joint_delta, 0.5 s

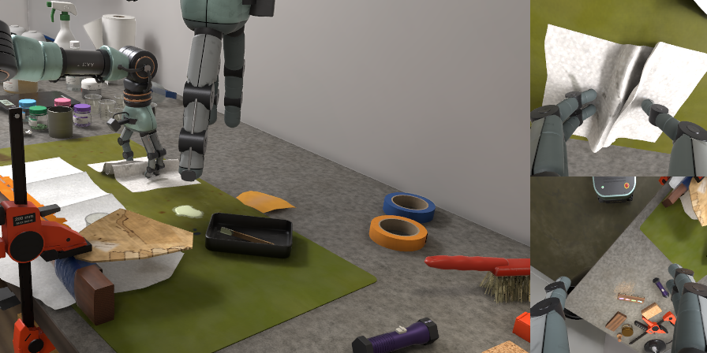R joints 104 -23 8 6 -111 -65, 631 16 359, 0 0 -100, 0 100 0, 126, tips 0 -75 146, 12 74 147, -12 74 147. L joints 23 64 37 -124 81 99, 363 787 19, 5 5 -100, -82 57 -1, 60, tips 0 39 145, 12 -37 146, -12 -39 147. Torso joints 762. Camera 706 -471 512, -4 93 -36, 99 8 9

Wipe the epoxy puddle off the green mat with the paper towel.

R493500512497494500500 L515496485493501490493t500495500i500501501m500503500
